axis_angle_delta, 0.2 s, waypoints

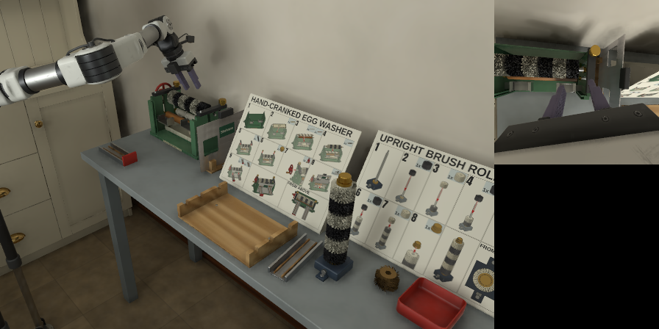R 843 158 1036, 40 4 -91, 63 -73 25, 42. Base. Camera 572 -1267 1529, 27 83 -49, 95 -32 0

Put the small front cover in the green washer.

position: 2.4 -4.8 -0.1; rotation: 0.28 0.06 -0.96 6.0
base: 0.0 0.0 0.0
